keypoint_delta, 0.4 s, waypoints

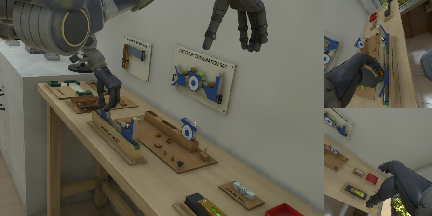R 150 92 680, 0 100 0, 83 0 56, 96, tips 15 -12 123, 21 106 124, 4 106 125, -13 107 122, -28 104 102. L -156 429 1131, 0 100 0, -88 0 48, 10, tips 17 -35 124, 24 -61 125, 6 -59 125, -10 -43 56, -22 -42 51. Base. Camera 534, 4 34 94, 99 -12 0

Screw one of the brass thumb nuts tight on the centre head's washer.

R500500500 L501501500522500506479500495t498492497i499505498m500504499r500500500l501501500 B500500500
